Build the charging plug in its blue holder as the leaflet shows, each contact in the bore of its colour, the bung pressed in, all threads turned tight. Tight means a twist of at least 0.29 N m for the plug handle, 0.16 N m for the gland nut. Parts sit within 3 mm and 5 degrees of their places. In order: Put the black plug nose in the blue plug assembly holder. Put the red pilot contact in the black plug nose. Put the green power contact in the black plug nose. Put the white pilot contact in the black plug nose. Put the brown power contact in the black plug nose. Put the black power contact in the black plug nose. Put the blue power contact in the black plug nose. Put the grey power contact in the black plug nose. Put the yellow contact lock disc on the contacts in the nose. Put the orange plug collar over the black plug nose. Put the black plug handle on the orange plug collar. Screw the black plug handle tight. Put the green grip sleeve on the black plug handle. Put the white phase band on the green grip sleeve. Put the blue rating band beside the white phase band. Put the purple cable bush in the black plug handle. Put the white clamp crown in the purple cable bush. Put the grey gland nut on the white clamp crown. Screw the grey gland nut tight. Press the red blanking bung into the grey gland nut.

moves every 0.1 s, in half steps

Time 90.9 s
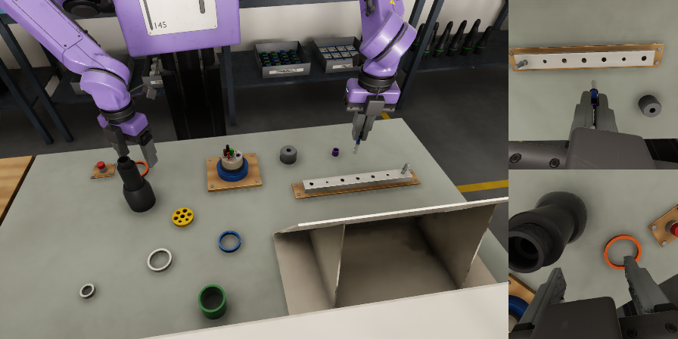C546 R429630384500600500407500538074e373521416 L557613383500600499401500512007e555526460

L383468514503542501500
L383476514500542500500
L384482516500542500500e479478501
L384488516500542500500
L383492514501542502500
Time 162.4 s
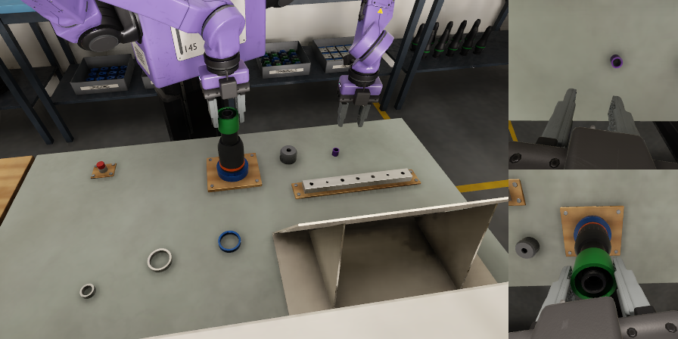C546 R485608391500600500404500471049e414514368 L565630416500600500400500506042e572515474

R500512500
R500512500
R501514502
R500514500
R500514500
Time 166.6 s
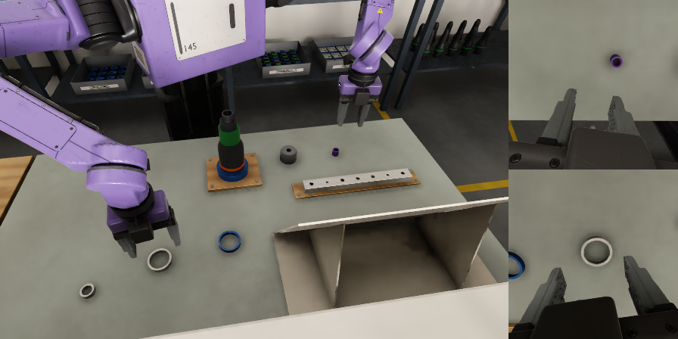C546 R450637327500600500404500471074e382546360 L565630416500600500400500506042e572515474

R493552498
L500500500
hold
R501500502
hold
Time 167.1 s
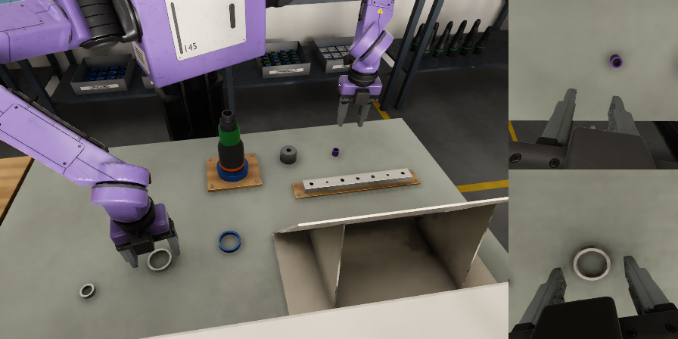C546 R449644327500600500404500471074e383548359 L565630416500600500400500506042e572515474

R503502501
R503512501e503510497
R503524501
R501532502
R503528501
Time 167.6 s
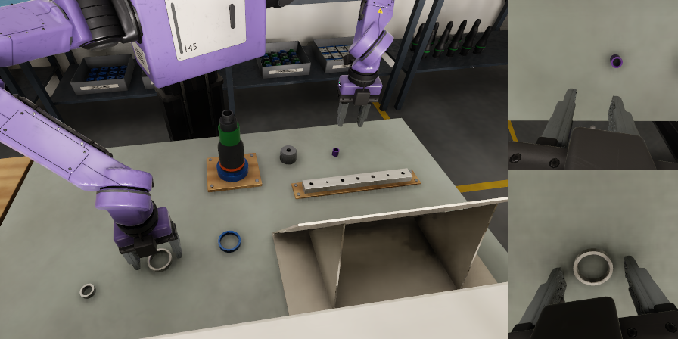C546 R449648327500600500404500471074e384549358 L565630416500600500400500506042e572515474

R500518500
hold
hold
hold
hold
R500498500500500500460
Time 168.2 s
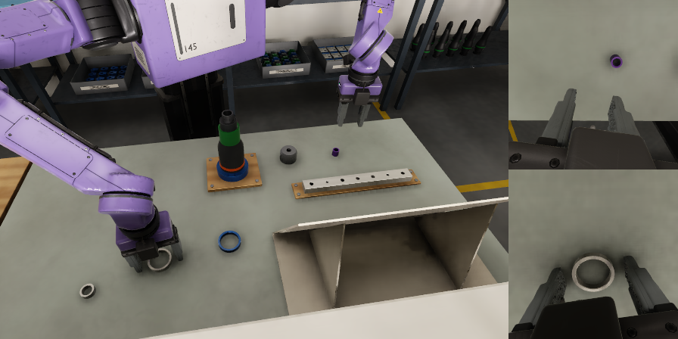C546 R449650327500600500404500471074e385550357 L565630416500600500400500506042e572515474

R501498502500500500460
R501500502500500500460
R500500500500500500460
R500500500500500500490
R500500500500500500490
R501480502500500500490
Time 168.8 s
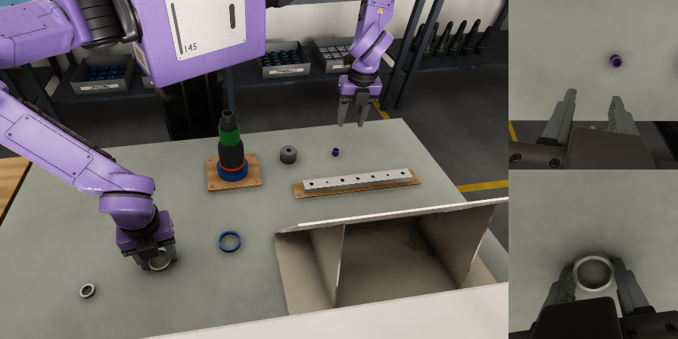C546 R449650327500600500404500471048e385550357 L565630416500600500400500506042e572515474

R501444502
R505408509e471476520
R510388520
R517382534
R527384548
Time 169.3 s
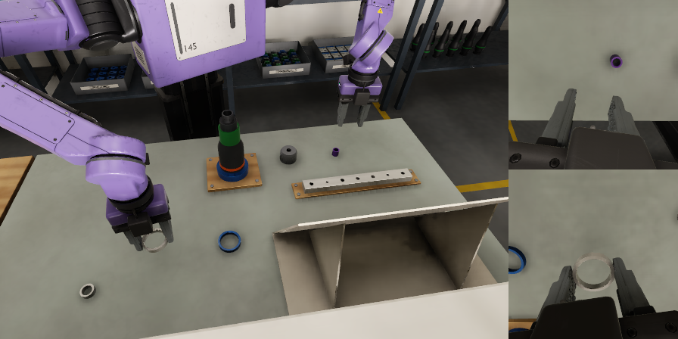C546 R451630330501600499404500471048e379544362 L565630416500600500400500506042e572515474

R535390559e497460516
R540398571e504456516
R543408580e514452514
R549418589e524446512
R553426593
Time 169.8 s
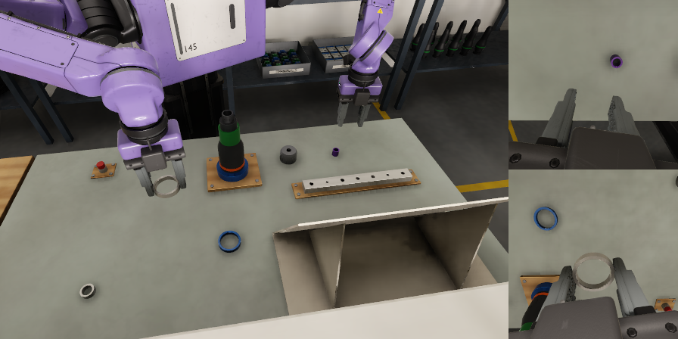C546 R460608346500600499404500471048e380533365 L565630416500600500400500506042e572515474

R557434598
R558444602
R560454608e554442514
R562464611e563446513
R562474613e570450514
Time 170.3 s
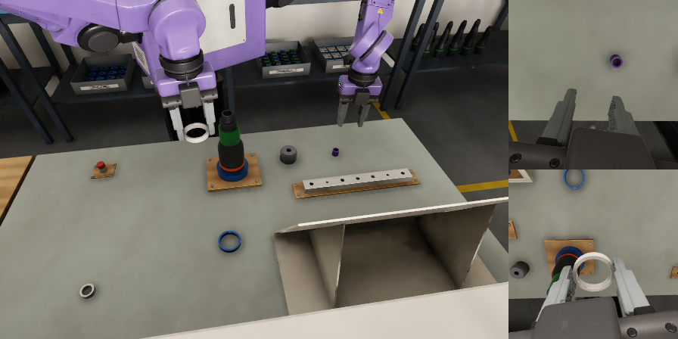C546 R473595369500600499404499471048e392519369 L565630416500600500400500506042e572515474

R562490611e578452515
R560510608e585460515
R548534587e579476506
R529556553e562496496
R513556523
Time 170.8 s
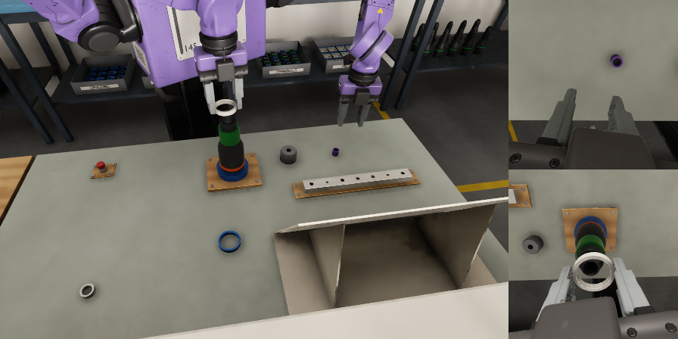C546 R485597389499600499404499471048e410511371 L566630416500600500400500506042e572515474

R502536506
R499514503
hold
hold
hold
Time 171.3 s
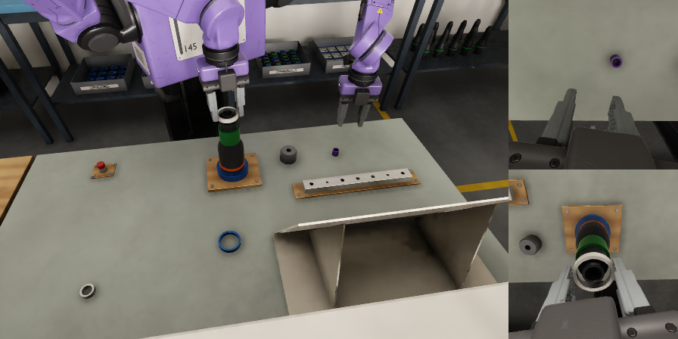C546 R485603391500600500404500471048e412512370 L565630416500600500400500506042e572515474

R502502499
R501506497 L500500500
R500510500
R500512500 L500500500
R498514501
